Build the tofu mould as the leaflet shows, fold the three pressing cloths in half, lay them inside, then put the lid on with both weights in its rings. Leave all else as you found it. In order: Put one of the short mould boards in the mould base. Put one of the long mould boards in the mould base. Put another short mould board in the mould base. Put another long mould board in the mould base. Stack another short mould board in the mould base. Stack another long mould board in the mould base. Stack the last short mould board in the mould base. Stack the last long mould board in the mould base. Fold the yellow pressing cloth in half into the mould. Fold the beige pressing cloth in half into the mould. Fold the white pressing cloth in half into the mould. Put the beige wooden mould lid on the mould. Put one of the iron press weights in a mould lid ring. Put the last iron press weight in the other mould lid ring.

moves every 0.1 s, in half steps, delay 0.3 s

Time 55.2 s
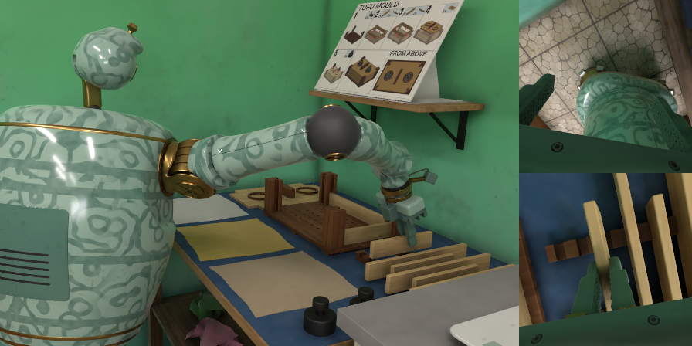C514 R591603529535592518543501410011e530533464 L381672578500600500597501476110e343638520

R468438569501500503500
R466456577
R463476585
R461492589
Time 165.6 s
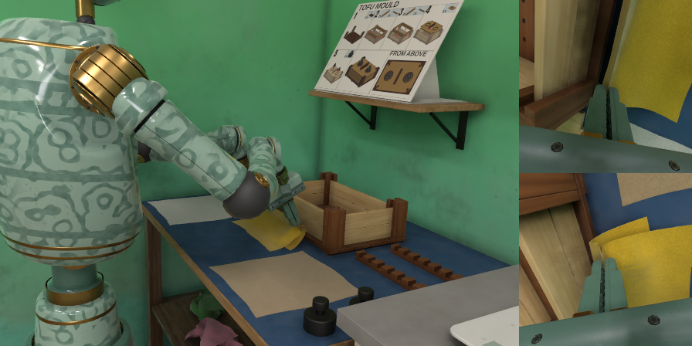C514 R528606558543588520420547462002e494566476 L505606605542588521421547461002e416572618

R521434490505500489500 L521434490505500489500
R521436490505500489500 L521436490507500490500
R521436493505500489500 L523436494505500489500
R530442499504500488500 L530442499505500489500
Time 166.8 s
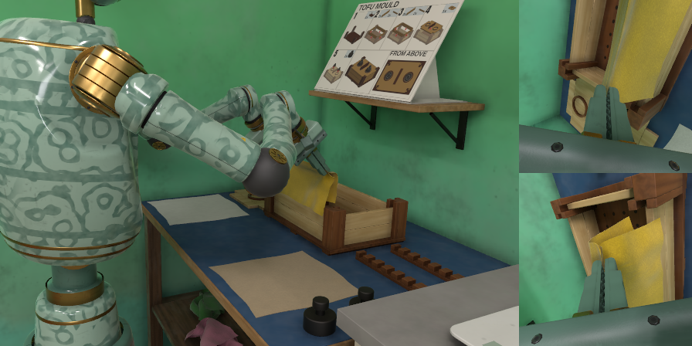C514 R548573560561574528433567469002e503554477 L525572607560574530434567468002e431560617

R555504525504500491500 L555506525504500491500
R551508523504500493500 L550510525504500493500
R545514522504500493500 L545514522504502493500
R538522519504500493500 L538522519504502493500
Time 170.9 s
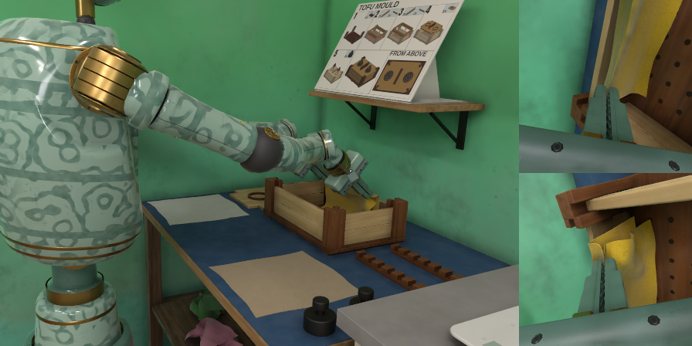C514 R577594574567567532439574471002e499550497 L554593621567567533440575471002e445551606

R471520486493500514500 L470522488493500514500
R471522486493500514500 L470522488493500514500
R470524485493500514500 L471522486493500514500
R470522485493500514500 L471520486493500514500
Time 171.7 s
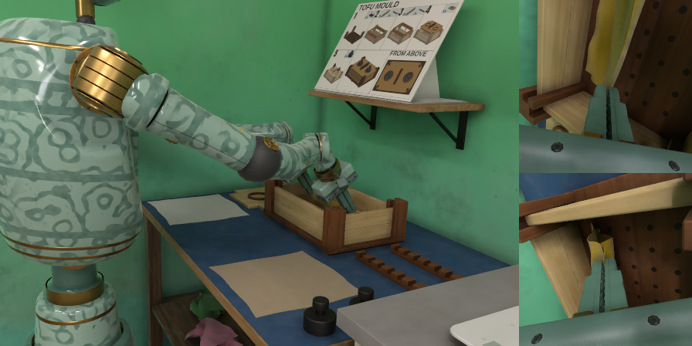C514 R564604568550583524425555464002e498554493 L542603615550583524425556464002e441556607

R482510491497500505500 L482510491499498506500
R489506495498500504500 L489506495500500504500
L496502498499500502500
hold
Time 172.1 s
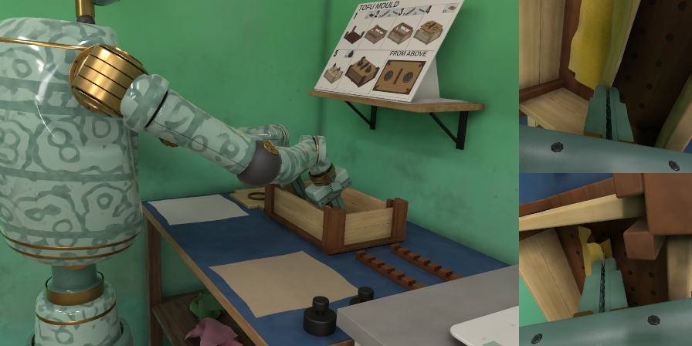C514 R559608565545587521422550463002e498556491 L536607612545586522422550462002e439559607

hold
R500498500
L498498499
R498500499499500502500
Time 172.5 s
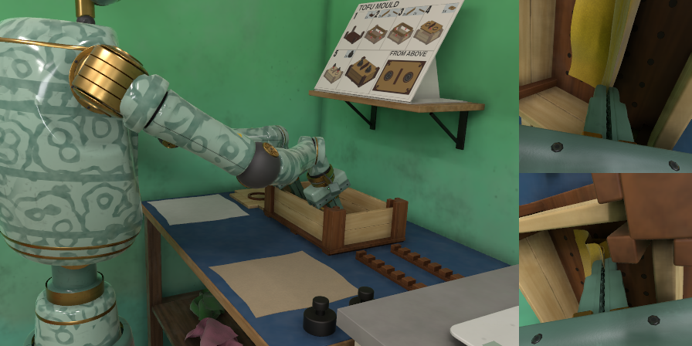C514 R558608565544587521421549463002e498556490 L536608612544587522422549462002e439559607

R496502498498500504500 L496502498498500504500
R495504497496500507500 L495506497496500507500
R493508496494500513500 L493508496494500513500
R491512496492502516500 L491512496494500517500
R489512495492502516500 L489512495494498517500
R489512495490500515500 L489514495494498517500
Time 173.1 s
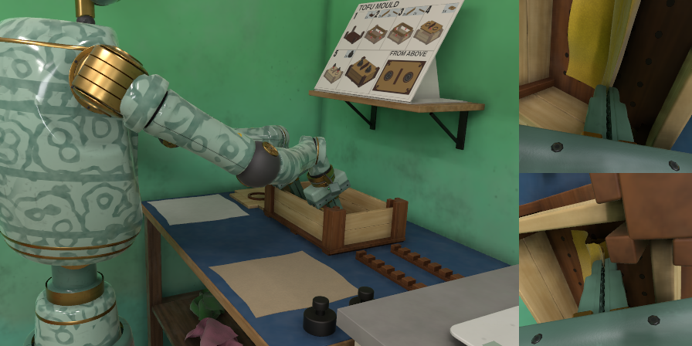C514 R558609565541589519419545462002e498555492 L535609612541589520420546461002e440558606

R489512495492500516500 L491512496492500516500
R491512496492500516500 L491512496492500516500
R492512498494500513500 L492510498494500513500
R493508496496500509500 L493508496496500509500
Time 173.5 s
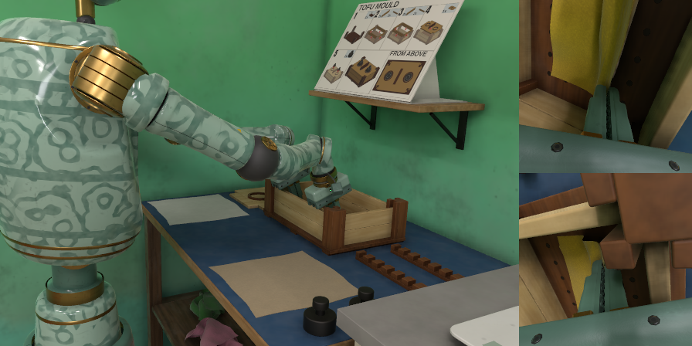C514 R556612564531594514415535460002e498553496 L533611611531594516416535458002e443555603

R495502497497500505500
L499500497499500502500
hold
hold
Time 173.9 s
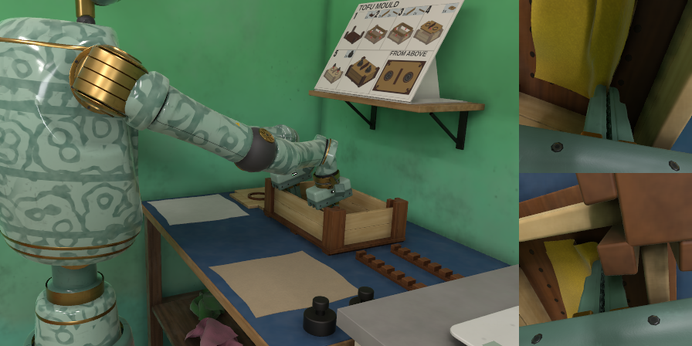C514 R554615563522597510412524459002e496550502 L532614610522597511413525457002e448551599

hold
L497498501
hold
hold
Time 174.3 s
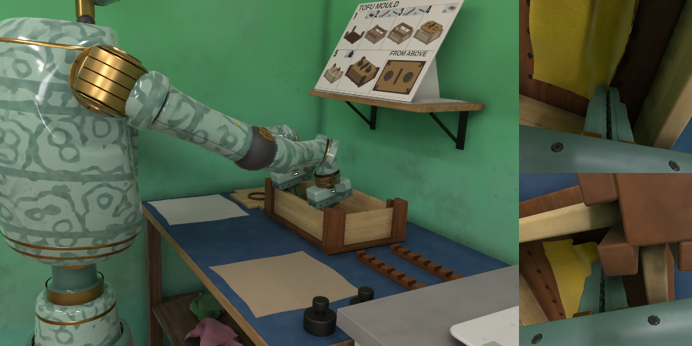C514 R554615563521597510412523459002e496550503 L532614610522597511413525457002e448550599

hold
R500498500500500500515 L500500500500500500515
hold
hold
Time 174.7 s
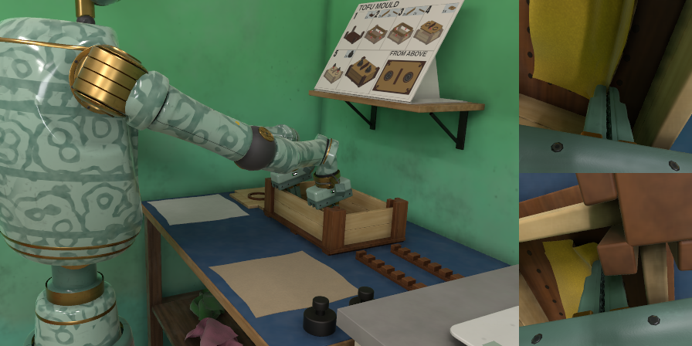C514 R554615563521597510412523459002e496550503 L532614610522597511413525457002e448550599

L498498499
hold
hold
hold
hold
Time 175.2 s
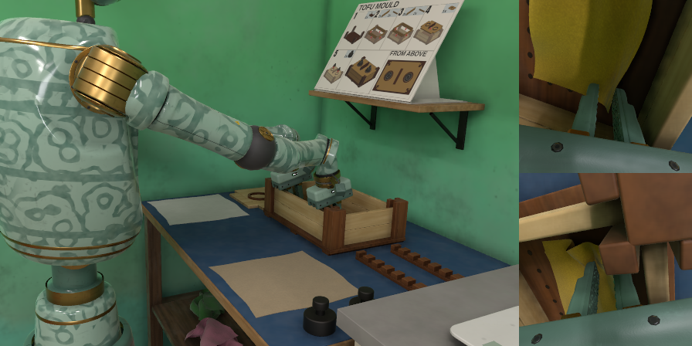C514 R554615563521597510412523459017e496549503 L532614610522597511413524457017e448550599

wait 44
R501498498501500498500
R501494498 L497494501
R499488497 L497486501
R497476501 L497476501
R496466498500500500503 L496466498500500500503
R496456498501500498500 L495456497501500498500
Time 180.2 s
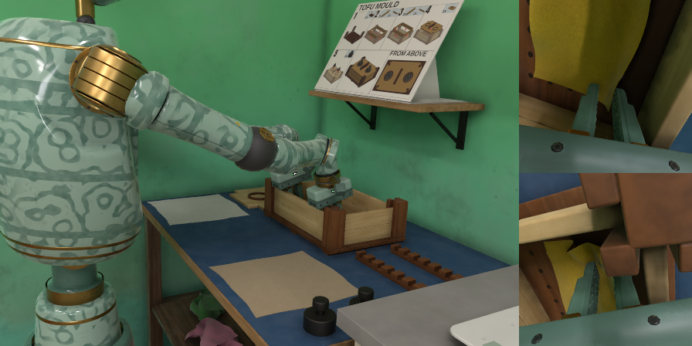C514 R554613563522597510412524459017e497550502 L531613610522597511413525457017e447551600

R495450497502500496503 L495448497502500496503
R493446496502500496500 L495446497502500496500
R493446496 L495446497
R496456498501500498500 L495456497501500498500e496494516
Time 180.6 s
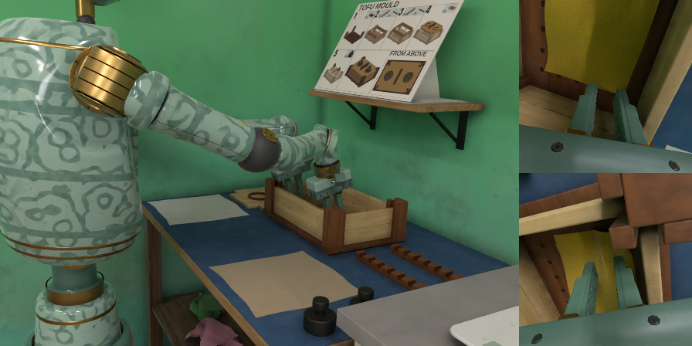C514 R554606563523597511412525459023e498550499 L531606610523597512413525457023e446551602

R496468498501500498500 L496466498
R498482499
hold
L500498500
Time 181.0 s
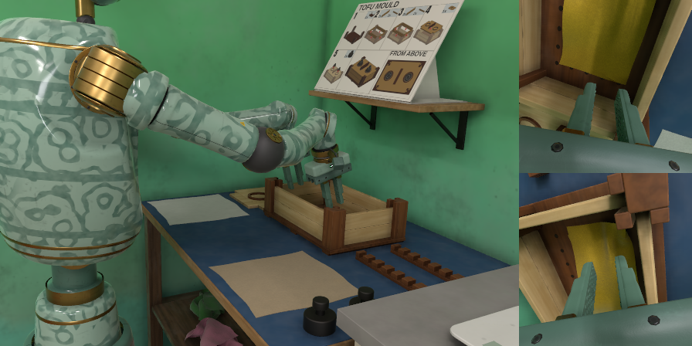C514 R553596563525596512413528459023e501549495 L530595609525596513414528458023e444551607

L500498500
hold
hold
L499500497
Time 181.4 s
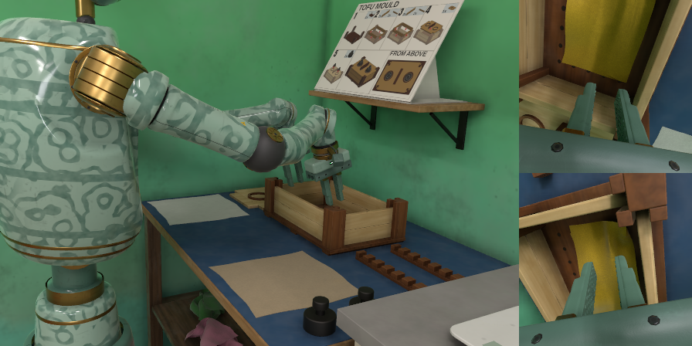C514 R553595563525596512413528459023e501549495 L530595609525596513414528458023e444551607

hold
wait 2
R492484494501498498500 L492484498502496496500
R485470486503494495505 L482468496503492495505
R471464468504490493500 L468462480504490493500
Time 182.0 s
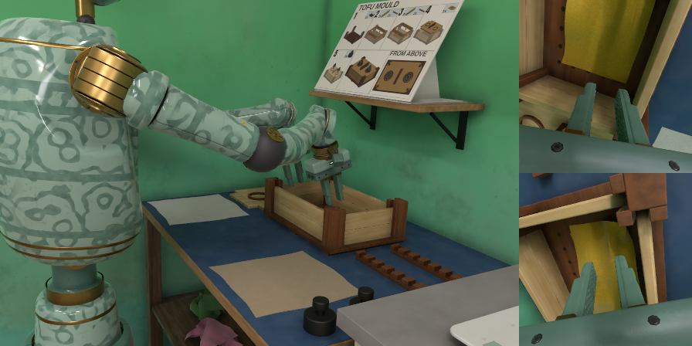C514 R553595563525596512413528459023e501549495 L530595609525596512414528458023e444551607

R459468453503486495508 L457468461504486493509
R450478444503484495500 L451478442503484495500
R449488441502484496504e504518415 L448488434502484496505
R457500447501484498500 L449508432501484498500
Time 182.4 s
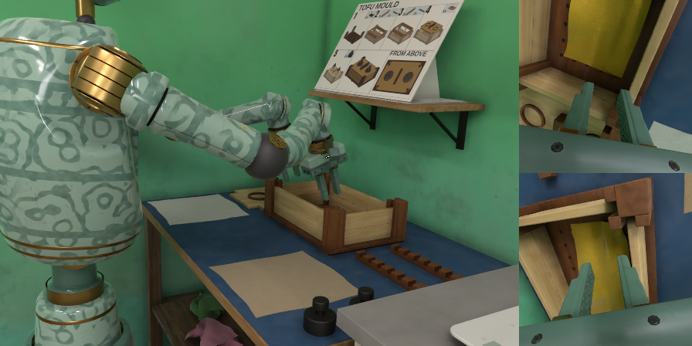C514 R549589558528595515416532455036e502551488 L526589607528595516417532454036e441554609

R469510454500486500504 L451524433500486500503
R478516458499486502500 L451534433499486502500
R480516459499488502504 L451534433499486502504
R480516459499488502500 L450534435500486500500
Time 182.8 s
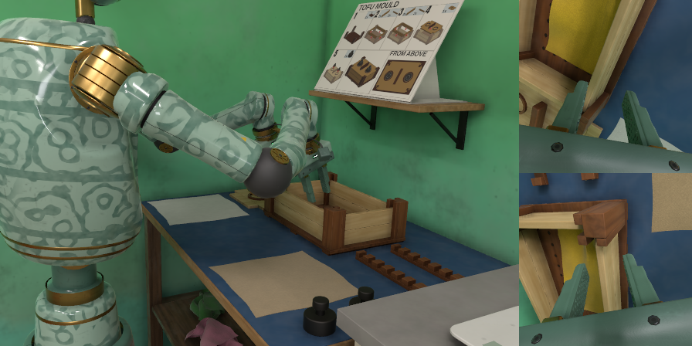C514 R539588546529594520424535446044e502556469 L514589592529594521425535444044e435565605

R478516458500486500504 L450534435500488500505
R477516460500486500500 L450534435499488502500e478532463
R479516461500488500500 L452534438499488502500
R485512468499490502500 L461528447500488500500
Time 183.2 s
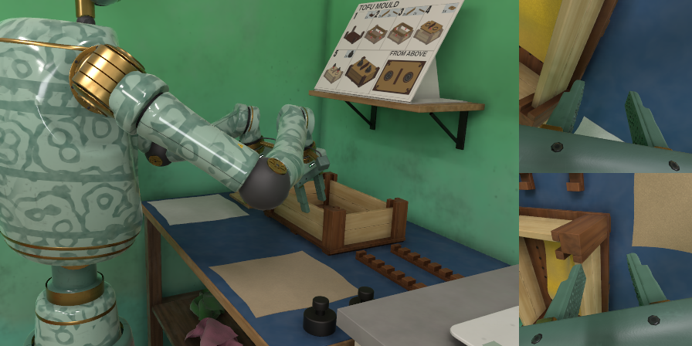C514 R535591538527594522429535439052e500558458 L504597578527593523431536437053e430573598

R489508477499492502500 L471520463500492500500
R495504488 L485510481
R497502496500498500503
L498500499
